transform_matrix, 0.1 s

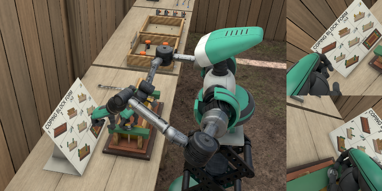R 439 176 132, 0 -1 -100, 75 66 -1, 7, tips 18 31 107, 18 62 109, 6 45 63, -10 43 56, -22 42 51. L 498 370 282, 0 0 -100, -97 25 0, 17, tips 16 -24 107, 17 -69 107, 6 -43 74, -10 -40 66, -22 -39 60. Base. Camera 156 1352 1148, 15 -81 -56, -98 -20 3
right matrix: -0.662 0.749 -0.003 0.439 0.749 0.662 -0.011 0.176 -0.006 -0.010 -1.000 0.132; gripper: 0.007; thumb: 0.018 0.031 0.107; index: 0.018 0.062 0.109; middle: 0.006 0.045 0.063; ring: -0.010 0.043 0.056; little: -0.022 0.042 0.051
left matrix: -0.255 -0.967 -0.004 0.498 -0.967 0.255 -0.001 0.370 0.002 0.004 -1.000 0.282; gripper: 0.017; thumb: 0.016 -0.024 0.107; index: 0.017 -0.069 0.107; middle: 0.006 -0.043 0.074; ring: -0.010 -0.040 0.066; little: -0.022 -0.039 0.060
base: 0.000 0.000 0.000

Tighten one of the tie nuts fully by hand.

right matrix: -0.915 0.404 0.000 0.440 0.404 0.915 0.001 0.177 0.001 0.001 -1.000 0.132; gripper: 0.014; thumb: 0.017 0.026 0.108; index: 0.017 0.067 0.108; middle: 0.006 0.044 0.066; ring: -0.010 0.042 0.056
left matrix: -0.255 -0.967 -0.005 0.498 -0.967 0.255 -0.001 0.370 0.002 0.004 -1.000 0.282; index: 0.017 -0.069 0.108; ring: -0.010 -0.041 0.065; little: -0.021 -0.039 0.060
